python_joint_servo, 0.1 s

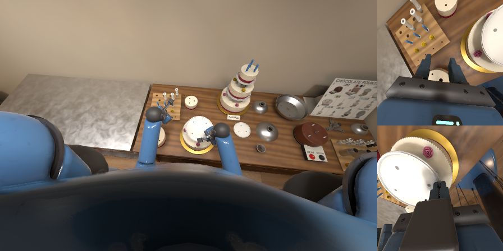R joints -21 -13 122 4 -98 73, 364 -87 167, 15 14 -98, -76 -62 -21, 7. L joints -5 -9 126 0 -87 142, 469 180 232, 50 -5 -87, -61 -73 -31, 44. Torso joints 773. Base. Camera 90 7 917, 42 5 -90, 11 -99 0
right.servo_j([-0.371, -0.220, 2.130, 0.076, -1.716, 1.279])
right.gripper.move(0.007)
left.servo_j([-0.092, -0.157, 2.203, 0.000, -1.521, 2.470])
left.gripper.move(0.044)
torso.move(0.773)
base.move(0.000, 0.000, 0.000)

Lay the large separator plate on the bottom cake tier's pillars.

right.servo_j([-0.371, -0.220, 2.130, 0.076, -1.715, 1.279])
right.gripper.move(0.026)
